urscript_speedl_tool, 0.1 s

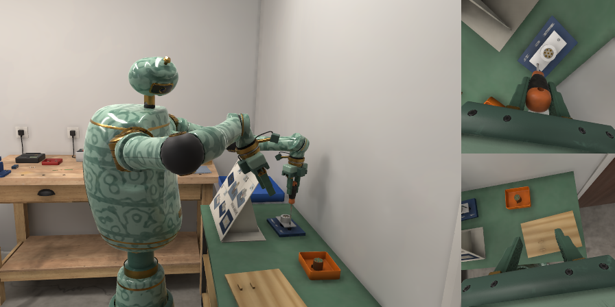R 122 333 1057, 47 88 11, 23 0 -97, 59. L 284 487 1517, -3 100 6, 77 -1 64, 32. Base. Camera 686, 1 21 98, 100 -4 0

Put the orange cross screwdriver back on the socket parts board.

speedl(in_tool([0.000, 0.000, 0.000, 0.00, 0.00, 0.00]), a=5) # right
rq_move(119) # right
speedl(in_tool([0.006, -0.027, -0.101, 0.03, -0.08, -0.35]), a=5) # left
rq_move(255) # left
set_base([0.000, 0.000, 0.00])
